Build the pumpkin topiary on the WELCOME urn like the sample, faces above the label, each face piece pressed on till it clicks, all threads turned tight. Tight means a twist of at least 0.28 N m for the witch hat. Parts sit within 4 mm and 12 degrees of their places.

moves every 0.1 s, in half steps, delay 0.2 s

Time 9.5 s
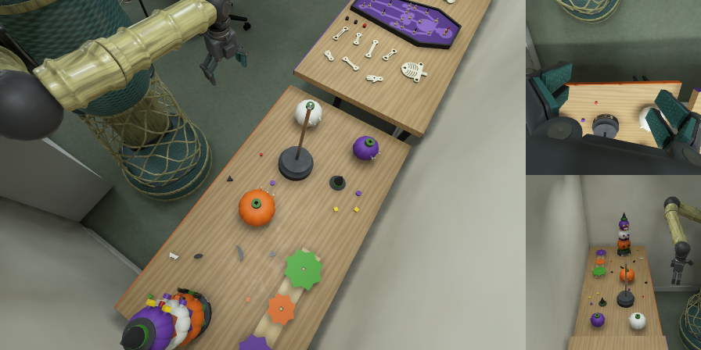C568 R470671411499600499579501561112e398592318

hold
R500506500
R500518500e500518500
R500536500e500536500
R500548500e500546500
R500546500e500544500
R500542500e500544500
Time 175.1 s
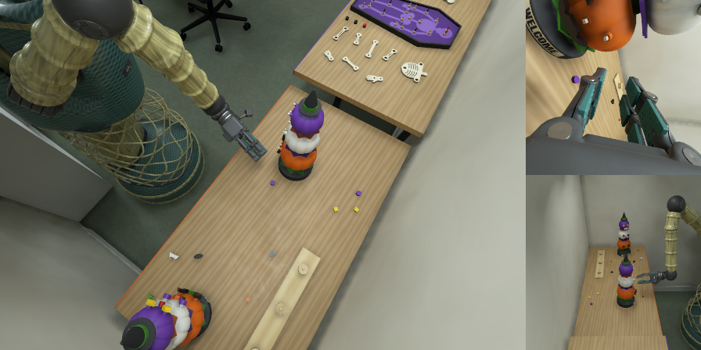C568 R496704350566537435490418443034e431572356

R498498423551510508500e402486353
R499496426551512510500e400494367
R498496430551514512500e406496393
R500496432548516516500e423494428
R499500434543518517500e442492457
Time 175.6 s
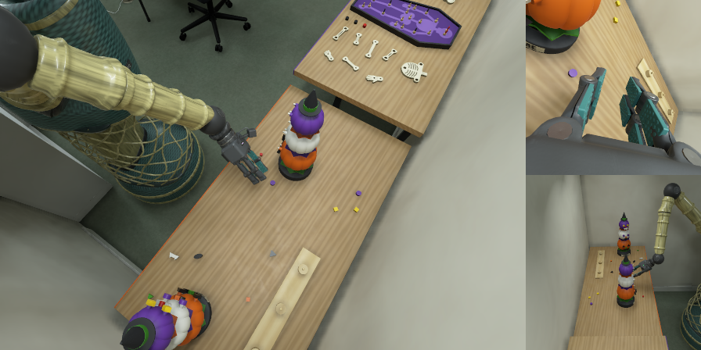C568 R496703330558568454486453413033e407565322

R501500443537518517500e464492479
R502498449533520516500e475500477
R503498451531520518500e476520455
R503504451530522520500e473548426
R504506450532524522500
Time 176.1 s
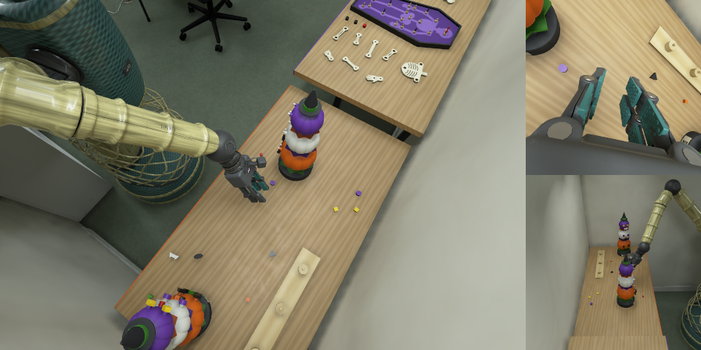C568 R496703314540588475474485405033e393564310

R505506446533526526500
R508506442530526528500
R509510438529528532500
R512512433528528536500
R515516430527528535500
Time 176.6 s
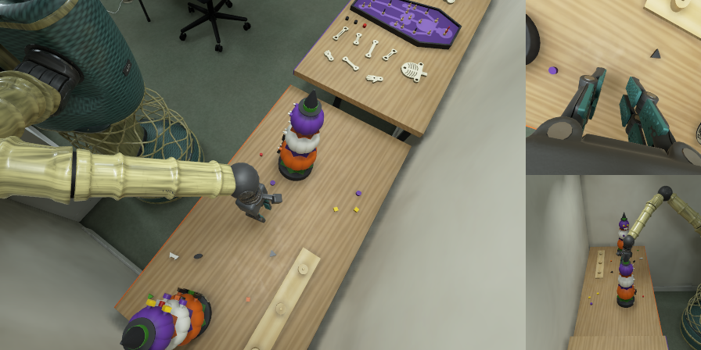C568 R498704299515599496453504412033e387582289

R520524427523526534500
R520532425520522536500
R520546433515518530500
R517560445509512523500
R510554465505508514500
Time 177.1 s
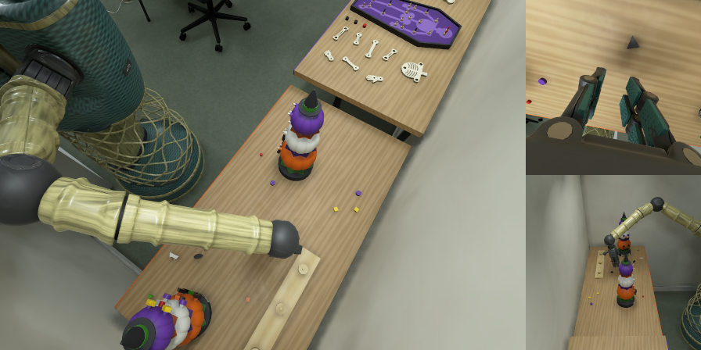C568 R502711279484597519432503427033e401602284

R505540487501504506500
R500520498
R500506502498500500500
hold
hold
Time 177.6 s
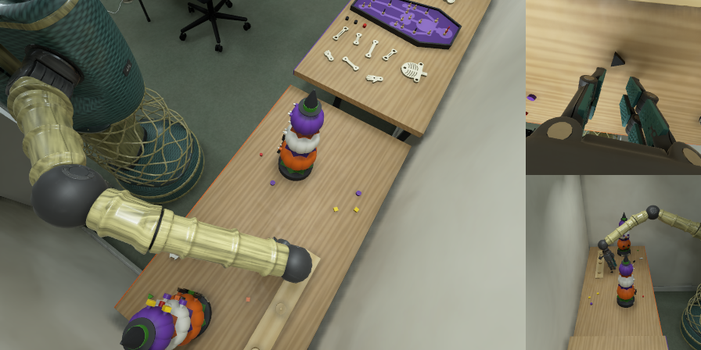C568 R504722272476594524428500430033e412615286

hold
hold
hold
R499498504
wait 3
R500510500
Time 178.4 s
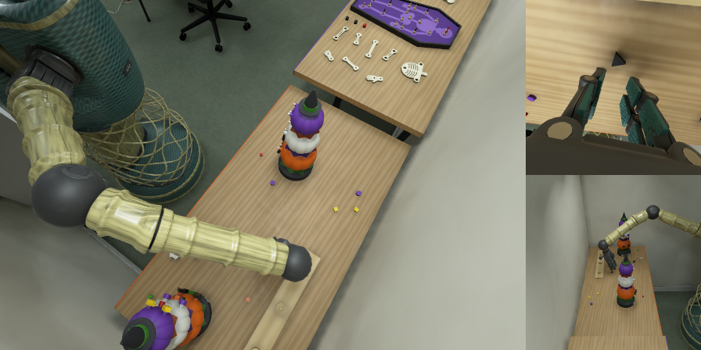C568 R504722273476594524428500430033e412615286

R500522500
R500538502
R501544502
R500534502
R500516500500500500500
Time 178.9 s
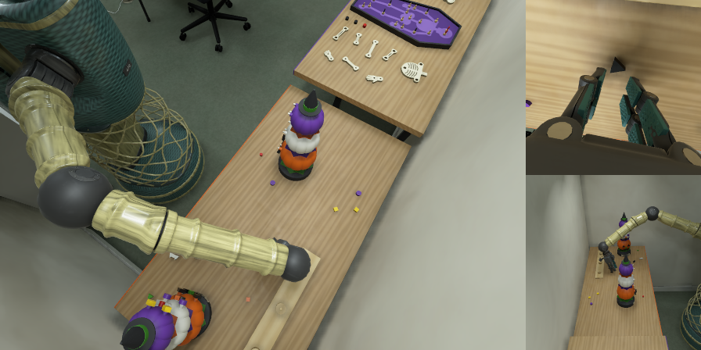C568 R504728273476594524428499430033e414617286

hold
hold
R500500502500500500479
hold
hold
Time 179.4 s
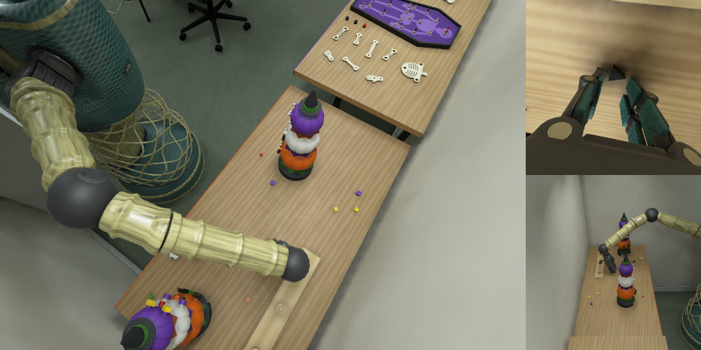C568 R504731272476594524428499430033e415620286

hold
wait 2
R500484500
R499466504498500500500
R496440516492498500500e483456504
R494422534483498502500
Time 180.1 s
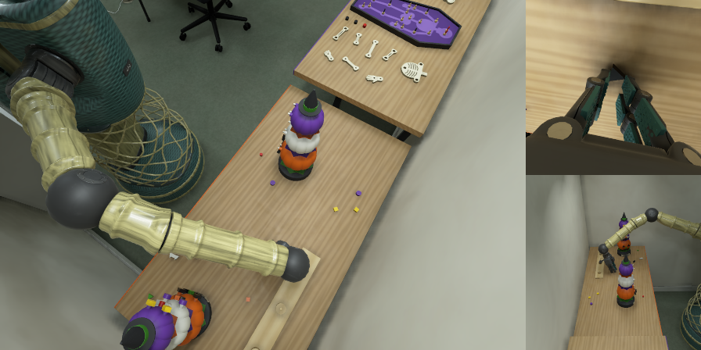C568 R504730272476594524428500430021e415620286

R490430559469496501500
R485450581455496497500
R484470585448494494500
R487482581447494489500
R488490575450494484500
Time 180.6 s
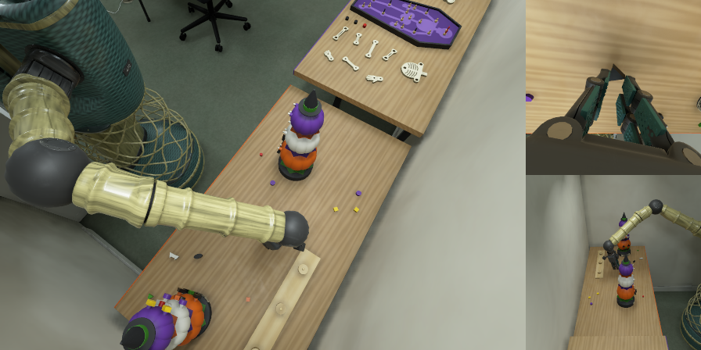C568 R503716281476597507430488430022e412599294

R489492571454494479500e526412623
R490494566459494474500
R493494562464494471500e526438632
R494496558468494472500e524450631
R493496554474494471500
